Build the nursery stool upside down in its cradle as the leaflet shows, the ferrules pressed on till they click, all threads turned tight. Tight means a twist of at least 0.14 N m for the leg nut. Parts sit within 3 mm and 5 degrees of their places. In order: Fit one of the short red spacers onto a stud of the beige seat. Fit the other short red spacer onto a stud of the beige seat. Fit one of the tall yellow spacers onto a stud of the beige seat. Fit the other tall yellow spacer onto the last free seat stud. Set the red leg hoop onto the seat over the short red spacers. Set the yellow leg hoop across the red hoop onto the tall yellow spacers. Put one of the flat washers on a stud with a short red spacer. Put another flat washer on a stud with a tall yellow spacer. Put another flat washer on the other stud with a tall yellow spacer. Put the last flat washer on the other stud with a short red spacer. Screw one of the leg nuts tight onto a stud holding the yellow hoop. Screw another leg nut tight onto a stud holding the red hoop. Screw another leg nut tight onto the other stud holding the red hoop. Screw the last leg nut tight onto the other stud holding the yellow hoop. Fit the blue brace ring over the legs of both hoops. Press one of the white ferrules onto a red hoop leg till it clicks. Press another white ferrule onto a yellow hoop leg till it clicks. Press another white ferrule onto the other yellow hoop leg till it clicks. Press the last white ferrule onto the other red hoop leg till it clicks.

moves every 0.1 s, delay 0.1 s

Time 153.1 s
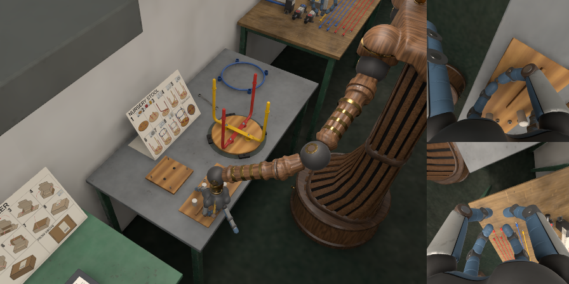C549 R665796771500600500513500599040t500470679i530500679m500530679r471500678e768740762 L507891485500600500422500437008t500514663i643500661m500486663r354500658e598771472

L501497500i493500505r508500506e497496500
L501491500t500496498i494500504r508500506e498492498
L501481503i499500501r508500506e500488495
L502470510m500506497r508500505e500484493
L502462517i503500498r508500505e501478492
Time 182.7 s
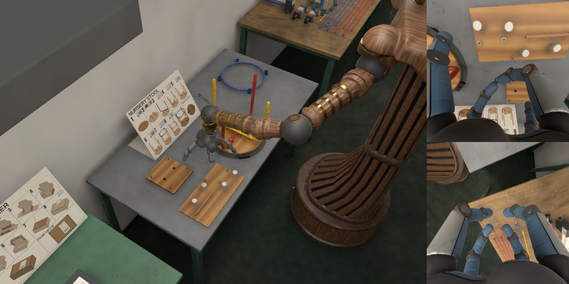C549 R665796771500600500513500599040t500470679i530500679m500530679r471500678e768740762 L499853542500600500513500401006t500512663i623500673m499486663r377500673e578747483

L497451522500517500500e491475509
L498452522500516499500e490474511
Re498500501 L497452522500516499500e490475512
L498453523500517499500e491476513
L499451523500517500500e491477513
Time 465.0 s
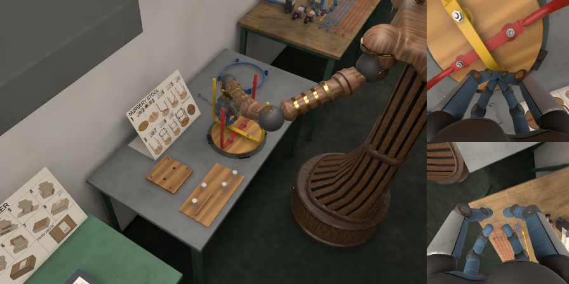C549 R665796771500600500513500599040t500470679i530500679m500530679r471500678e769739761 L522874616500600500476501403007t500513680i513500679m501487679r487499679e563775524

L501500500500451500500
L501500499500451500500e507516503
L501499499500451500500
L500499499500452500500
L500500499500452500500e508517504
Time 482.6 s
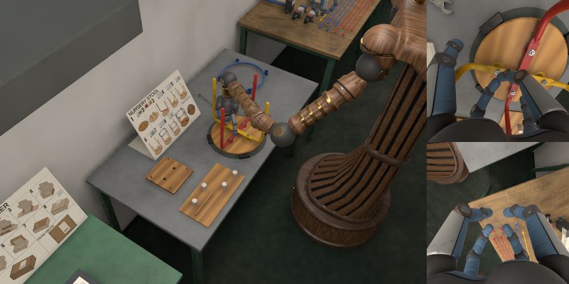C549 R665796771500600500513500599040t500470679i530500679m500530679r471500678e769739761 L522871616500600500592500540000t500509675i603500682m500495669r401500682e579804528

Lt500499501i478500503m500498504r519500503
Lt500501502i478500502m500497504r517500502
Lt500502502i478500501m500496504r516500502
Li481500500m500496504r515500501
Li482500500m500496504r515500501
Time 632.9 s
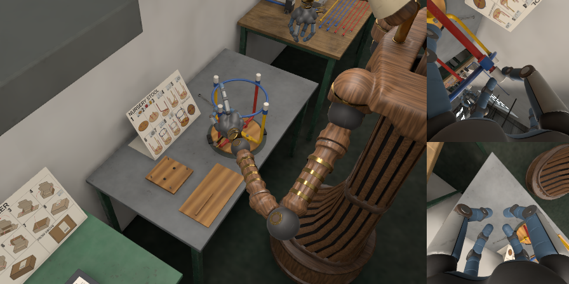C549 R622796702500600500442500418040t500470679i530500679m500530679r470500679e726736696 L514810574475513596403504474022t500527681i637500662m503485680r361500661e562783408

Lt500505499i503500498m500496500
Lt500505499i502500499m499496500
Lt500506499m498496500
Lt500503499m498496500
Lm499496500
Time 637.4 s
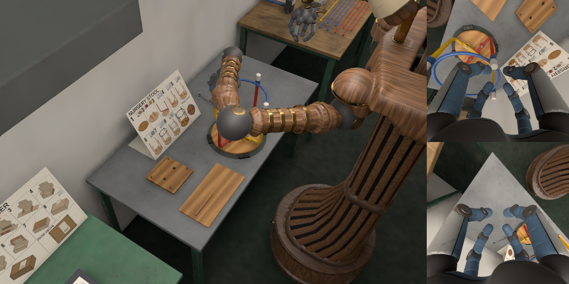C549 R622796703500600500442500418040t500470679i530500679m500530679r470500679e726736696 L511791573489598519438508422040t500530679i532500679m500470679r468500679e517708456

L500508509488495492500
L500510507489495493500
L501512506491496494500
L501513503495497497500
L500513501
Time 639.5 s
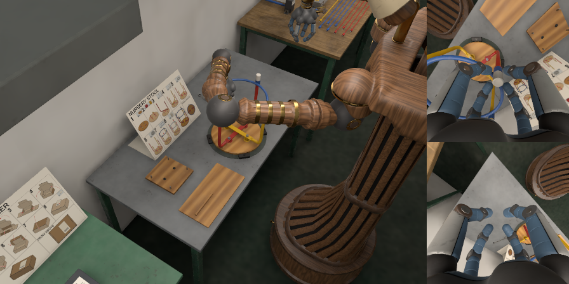C549 R622796703500600500442500418040t500470679i530500679m500530679r470500679e726736696 L511810577500600500446500416041t500531679i531500679m500470679r469500679e511716475

Li494500500m500505500
Lt500494500i494500500m500505500r506500500
Lt500494500i494500500m500505500r506500500
Lt500494500i494500500m500506500r506500500
Lt500494500i494500500m500506500r506500500
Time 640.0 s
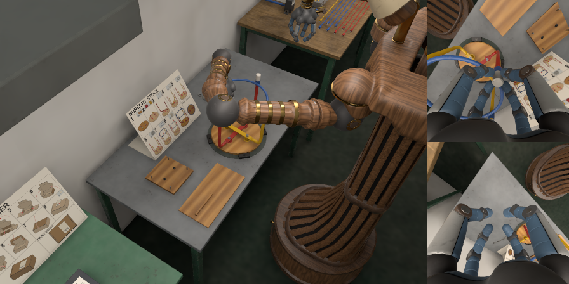C549 R622796703500600500442500418040t500470679i530500679m500530679r470500679e726736696 L511810577500600500446500416025t500521679i523500679m500477679r477500680e511716475

Lt500499499i494500499m500506499r506500499
Lt500494497i492500496m500508496r508500496
L500500499t500483490i477500486m500522486r523500486
Lt500474484i465500475m500534476r535500475
Lt500472481i462500471m500537472r538501471
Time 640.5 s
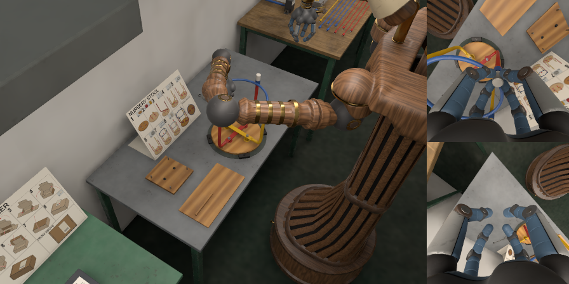C549 R622796703500600500442500418040t500470679i530500679m500530679r470500679e726736696 L511810577500600500446500416018t500519679i519500679m500481679r481500679e511716475

hold
Li463500472r537501472
Lt500473482
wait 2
L501503499
L501506499
L500507498
L500510498
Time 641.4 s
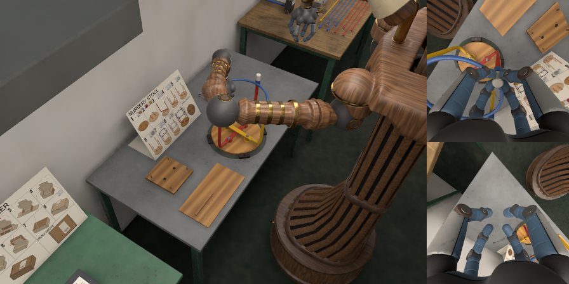C549 R622795703500600500442500418040t500470679i530500679m500530679r470500679e726736696 L511811577500600500446500416017t500518679i518500678m501482678r482499678e511717475

hold
hold
L500509499
hold
hold
L500506498
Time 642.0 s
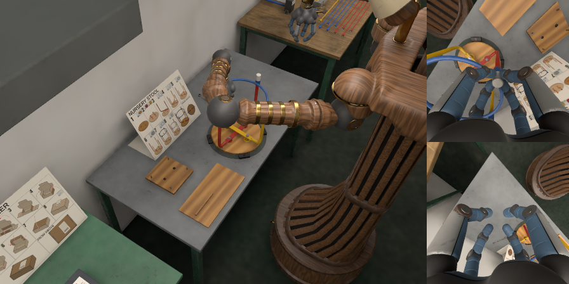C549 R622796702500600500442500418040t500470679i530500679m500530679r470500679e725736696 L511811577500600500446500416017t500518678i519500678m501482678r482499678e511718475

L500503498e500499502
L501500499
L501497499
hold
hold
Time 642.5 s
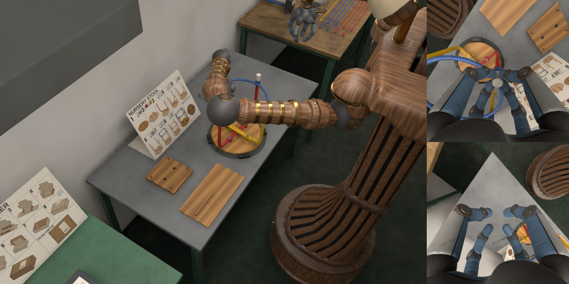C549 R622796703500600500442500418040t500470679i530500679m500530679r470500679e726736696 L511811577500600500446500416017t500518678i519500678m501481678r482499678e511716475

L501499498
L501500498
L503500497
L504500496
L505500495
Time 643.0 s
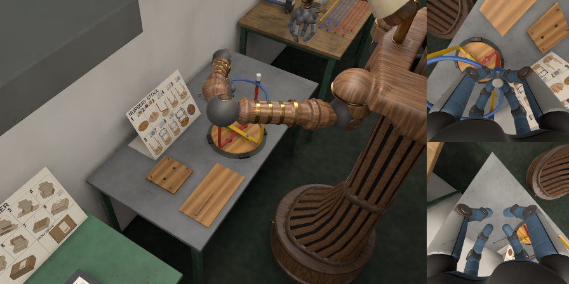C549 R622796703500600500442500418040t500470679i530500679m500530679r470500679e726736696 L512811577500600500446500416017t500518678i518500678m500481678r482499678e511716475

L506500495
hold
hold
L503500498
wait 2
L504500497
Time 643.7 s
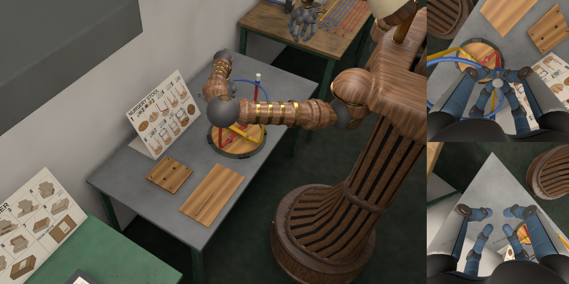C549 R622796703500600500442500418040t500470679i530500679m500530679r470500679e726736696 L512811576500600500446500416017t500518678i518500678m500481678r481500678e511716474

L506500495
L507500495
L507500495
L507501495i464501474m502537473r538500472
hold
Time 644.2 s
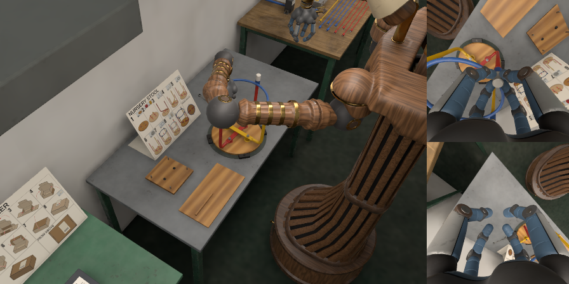C549 R622796703500600500442500418040t500470679i530500679m500530679r470500679e726736696 L513811575499600500446500416017t500518678i518500678m499481678r481500678e511716473

hold
hold
L503502498
L502502499
L501501499
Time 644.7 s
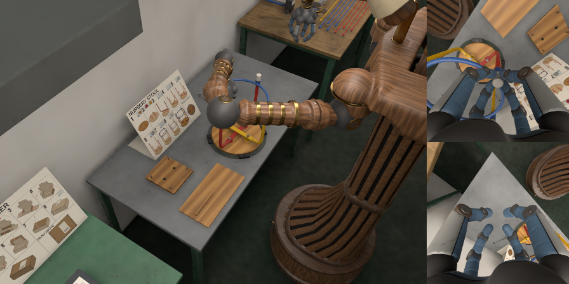C549 R622796703500600500442500418040t500470679i530500679m500530679r470500679e726736696 L513811575499600501446500416017t500518678i518500678m500481678r481500678e511716472

L500501500
L499501500
L498500501
hold
hold
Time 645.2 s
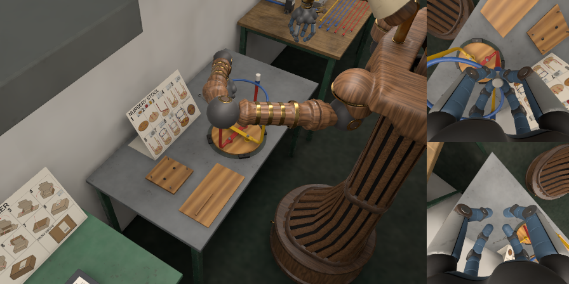C549 R622795702500600500442500418040t500470679i530500679m500530679r470500679e726736696 L512811576500600500446500416017t500518678i519500678m501481678r482499678e511717474

hold
R492499490 L500500499
R483499480 L501499499
R474499470
R468499463e463497511
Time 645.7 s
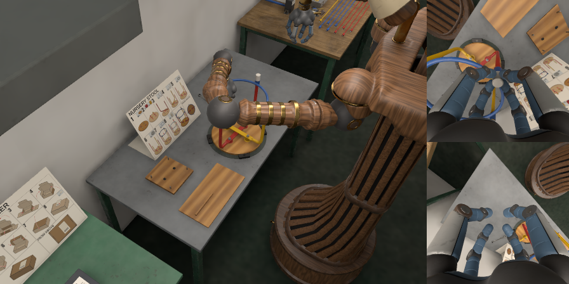C549 R617796697500600500442500418040t500470679i530500679m500530679r470500679e722737698 L513811576500600500446500416017t500518678i519500678m501481678r482499678e511717474

R466500460e458496509 Le500498502
R465499460e454498509
R465499461e453498508
R465500460
R465499460
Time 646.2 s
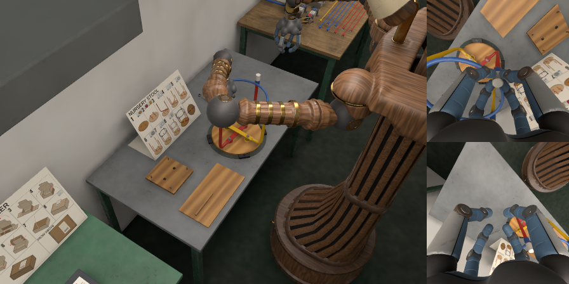C549 R597796676501600501442501418040t500470679i530500679m500530679r470500679e700735703 L512811576500600500446500416017t500518678i519500678m501481678r482499678e511716474

R465499460
R466500460e450499498
R466499460e448496496
R465499461e448498493 L501500499
R465500461e448501490
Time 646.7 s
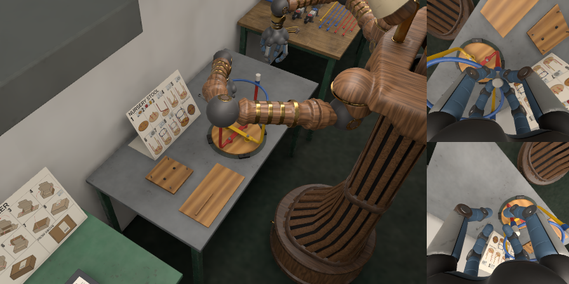C549 R577796654501600501442501418040t500470679i530500679m500530679r470500679e672733702 L512811576500600500446500416017t500518678i519500678m501481678r482499678e511716474

R466501462e450502488
R469504464e454503487
R477509473e467505489
R487513483
R495509493
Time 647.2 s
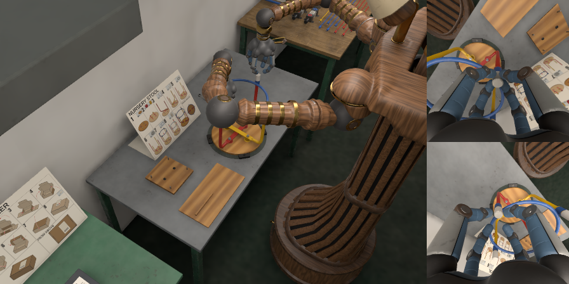C549 R561799636501600501442501418040t500470679i530500679m500530679r470500679e646734696 L512811576500600500446500416017t500518678i519500678m501481678r482499678e511716474

hold
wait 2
R501499499
hold
R501499500
hold
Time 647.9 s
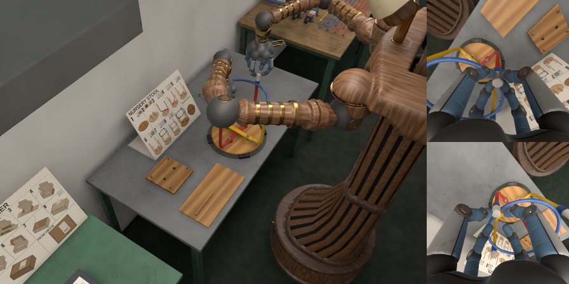C549 R560801635500600500442500418040t500470679i530500679m500530679r470500679e645735695 L512811576500600500446500416017t500518678i519500678m501481678r482499678e511716474

R502499500
hold
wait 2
R502507501
R503515503
R503517503
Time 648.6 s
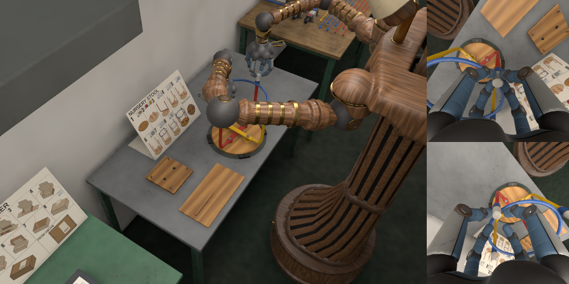C549 R560803635500600500442500418040t500470679i530500679m500530679r470500679e645736695 L512811576500600500446500416017t500518678i518500678m501481678r482499678e511716474

R502515502
R502513500
R501509499
R501504499
hold
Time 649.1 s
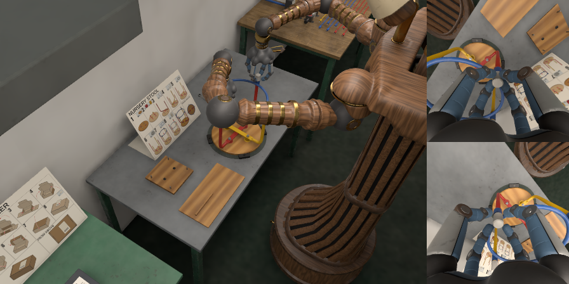C549 R561810636500600500442500418040t500470679i530500679m500530679r470500679e646742696 L512811576500600500446500416017t500518678i519500678m501481678r482499678e511716474

hold
Rt500502500i497500500m500498500r503500500
Rt500505500i495500500m500496500r505500500
Rm500496500r506500500
Rt500505500i495500500m500495500r506500500
Rt500505500i495500500m500495500r506500500
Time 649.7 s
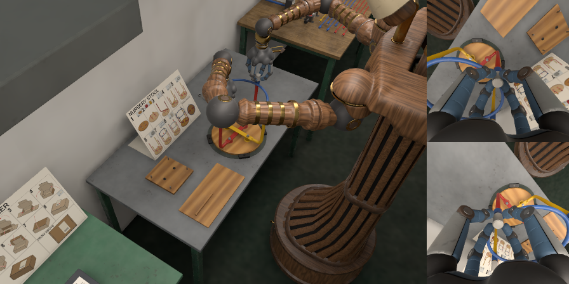C549 R561810636500600500442500418032t500475679i526500679m500526679r475500679e646742696 L512811576500600500446500416017t500518678i519500678m501481678r482499678e511716474

Rt500505500i495500500m500495500r506500500
Rt500505500i494500500m500495500r506500500
Rt500505500i494500500m500495500r502500499
Rt500502499i495500498m500496498r506500497
Rt500507495i487500492m500488493r515500492
Rt500512492i482500488m500482489r521500488
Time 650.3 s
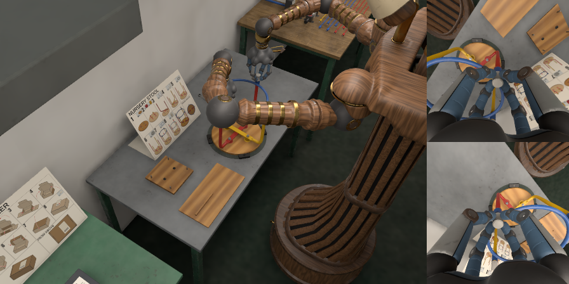C549 R561810636500600500442500418021t500480679i520500680m500521679r480500680e646742696 L512811576500600500446500416017t500518678i519500678m501481678r482499678e511716474

Rt500510494i484500490m500484491r519500490
hold
Rr518500490
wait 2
R500499500500499500500
R499499501500498500500 L502499498500499500500
R498499502500498500500 L503499497500498500500
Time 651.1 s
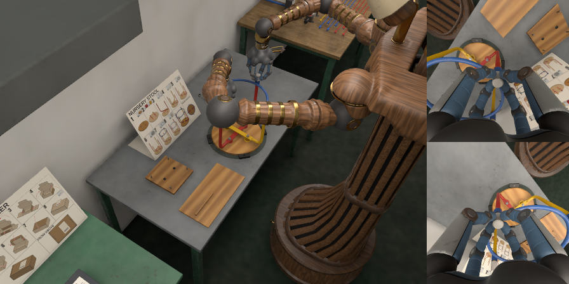C549 R561810636500600500443500418019t500481678i520500679m500520678r482500679e646742696 L513811576500600500446500416017t500518678i518500678m501481678r482499678e511716474

R497499503500497500500t500511494i481499489m499483490r519501489 L505500497500497500500
R496499504500497500500t500513493i478499487m499480488r521501487 L506499496500496500500t499474483i463500473m500537473r538501472
R496499504500497501500t500514492i476499486m499478487r523501486 L506499496500496500500
R497499503501496501500 L507500496500497499500
R496499504501496500500e496495499 L507499496500497499500
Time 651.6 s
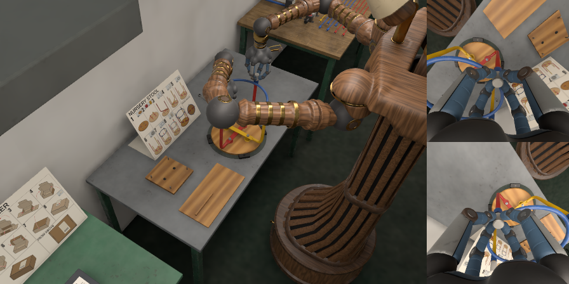C549 R559810638500600500448500415018t500482678i520500679m500519678r482500679e646742696 L514811574500600500452500413017t500518678i518500678m501481678r482499678e512716473

R497499503500497500500e497496499 L506499496500497500500
R498499502e498501499 L505500497500498500500
L505500497
hold
L502500499
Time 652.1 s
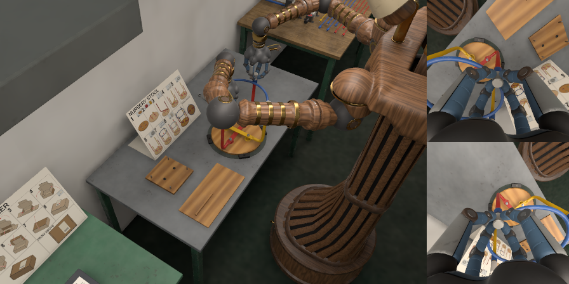C549 R558811639500600500451500413018t500482678i520500679m500519678r482500679e645741695 L515811574500600501455500411017t500518678i518500678m500481678r481499678e512715472

R501499500
L502499499500501500500
hold
Rt500512493i479500488m499481489r521500488
Rt500514492i476500486m499479487r523500486
Rt500511494i482500490m499484491r517500490 Lt499480488i471500481m500529481r530501480
Rt500504498i494500497m500494497r506500497 Lt500493497i489500495m500511495r511500495
Rt500499500i501500500m500501500r499500500 Lt500501500i501500500m500499500r499500500
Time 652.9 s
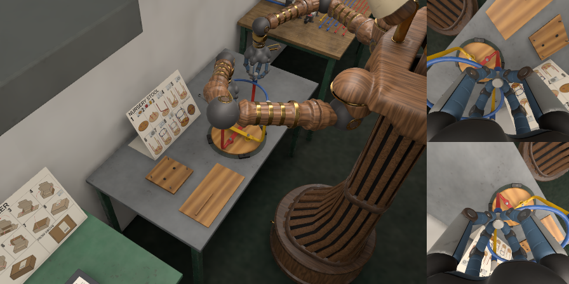C549 R558810639500600500451500413019t500481678i520500679m500519678r482500679e645741695 L515811574500600500454500411018t500518679i519500678m500481678r481499678e512715472

Rt500499500i501500500m500501500r499500500 Lt500501500
Rt500498500i501500500m500501500r499500500 Lt500501499i501500499m500499499r499500499
Rt500498499i502500499m500502499r498500499 Lt500502499i502500499m500499499r499500499
Rt500494500i505500500m500506500r493500500 Lt500506500i506500500m500495500r495500500
Rt500489500i512500499m500512500r487500500 Lt500512500i511500501m500488500r488501500
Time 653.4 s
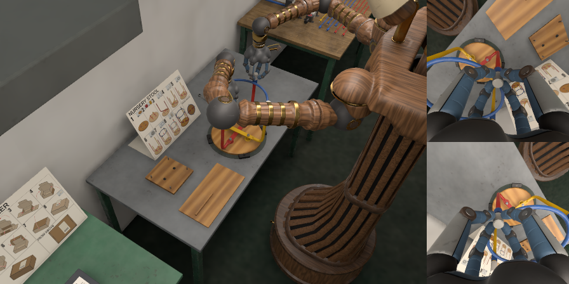C549 R558810639500600500451500413025t500478678i523500679m500522678r479500679e645741695 L515811573500600500454500411024t500521678i521500678m500478678r478499679e512715472

Rt500490501i511500500 Lt500511500i511500501m500488500r488501500
Ri507500500 Lt500507500m500492500r492501500
Li504500500m500497501
Rt500499500
hold
hold
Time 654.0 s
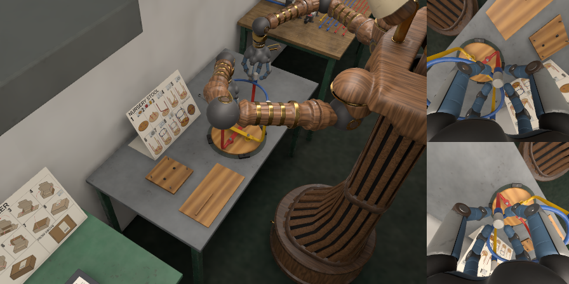C549 R558810639500600500451500413048t500467679i534500678m500534678r467500679e645741695 L515811573500600500454500411048t500534679i533500679m500466679r466500679e512715472

hold
hold
L502499500
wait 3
R501488500 L501488500
R502477501 L501477498
R507474505 L499473492e504486493
R514476511 L496475484e506485486
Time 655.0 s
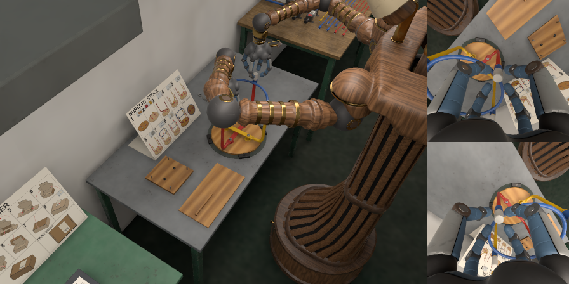C549 R558804639500600500451500413048t500467679i534500678m500534678r467500679e645738696 L515805573500600500454500411048t500534679i533500679m500466679r466500679e512713471

R520481518 L493480475e507491477
R526487524 L490486466e509495470
R530491530 L487489460e511497466
R534492534 L486491456e514497462
R537492535e545496508 L485490453e517496461
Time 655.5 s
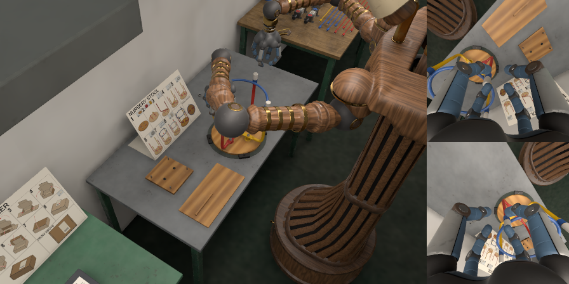C549 R571796652500600500451500413048t500467679i534500678m500534678r467500679e661734700 L509796556500600501454501411048t500534679i533500679m500466679r466500679e518707455

R539491536e547496506 L485489451e519497461
R539491537e547498504 L485489451e520497463
R538492538e545499501 L485490453e520498467
R537492537e543498499 L487491461e516499476
R536492536e541498497 L491494472e511499484
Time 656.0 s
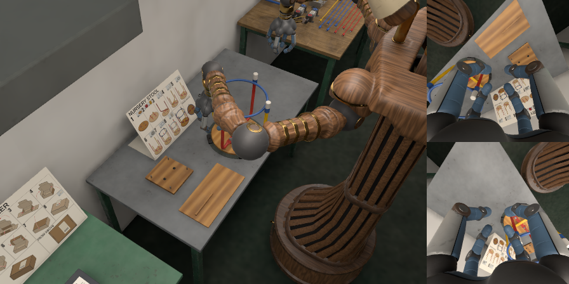C549 R592792673499600500451500413048t500467679i534500678m500534678r467500679e689733703 L501790529500600501454501411048t500534679i533500679m500466679r466500679e530705431

R530493530e532499497 L496497485
R523496522e521498496
R512498511e509498499
R504499503
hold
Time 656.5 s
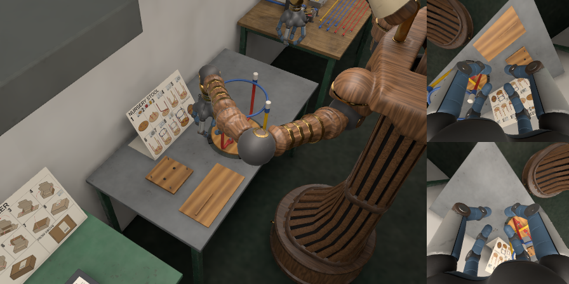C549 R604789685500600500451499413048t500467679i534500678m500534678r467500679e706732702 L499789524500600501454500411048t500534679i533500679m500466679r466500679e534704426

hold
hold
hold
R501499499
hold
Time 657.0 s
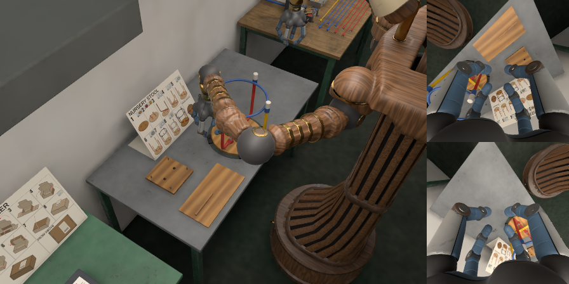C549 R604789685500600500451500413048t500467679i534500678m500534678r467500679e706732702 L499789524500600500454500411048t500534679i533500679m500466679r466500679e533703426

hold
hold
hold
hold
hold
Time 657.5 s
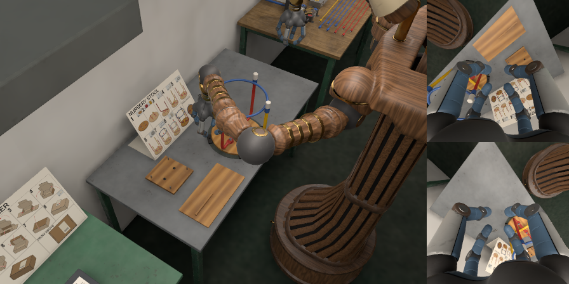C549 R604789685500600500451500413048t500467679i534500678m500534678r467500679e706732702 L499789524500600500454500411048t500534679i533500679m500466679r466500679e533703426

done
